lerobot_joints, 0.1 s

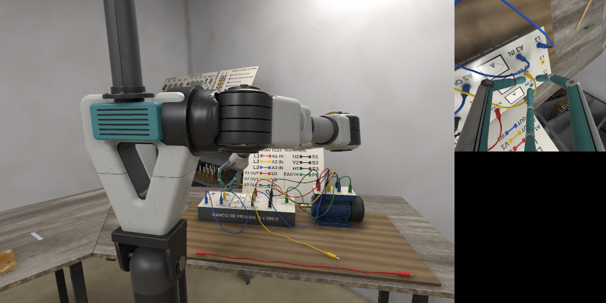R joints 79 38 -96 106 64 -50 37, 656 3 1054, 35 42 -84, 68 50 54, 25, tips 0 -18 200, 20 9 199, -15 9 200. Torso joints 523. Base. Camera -462 -307 1461, 94 26 -21, 26 -97 -3
{"j1.pos": 79.1, "j2.pos": 37.8, "j3.pos": -95.8, "j4.pos": 105.9, "j5.pos": 64.1, "j6.pos": -49.5, "j7.pos": 36.7, "grip.pos": 14, "thumb_x.pos": 0.0, "thumb_y.pos": -17.9, "thumb_z.pos": 199.8, "index_x.pos": 19.7, "index_y.pos": 9.1, "index_z.pos": 199.4, "middle_x.pos": -15.3, "middle_y.pos": 8.5, "middle_z.pos": 199.7, "t1.pos": 523.5, "forward.pos": 0.0, "left.pos": 0.0, "turn_left.pos": 0.0}

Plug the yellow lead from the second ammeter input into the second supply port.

{"j1.pos": 86.5, "j2.pos": 41.3, "j3.pos": -95.8, "j4.pos": 110.8, "j5.pos": 75.0, "j6.pos": -59.1, "j7.pos": 31.9, "grip.pos": 14, "thumb_x.pos": 0.0, "thumb_y.pos": -18.2, "thumb_z.pos": 199.8, "index_x.pos": 15.7, "index_y.pos": 9.1, "index_z.pos": 199.4, "middle_x.pos": -15.6, "middle_y.pos": 8.8, "middle_z.pos": 199.8, "t1.pos": 524.1, "forward.pos": -0.1, "left.pos": 0.1, "turn_left.pos": 0.0}
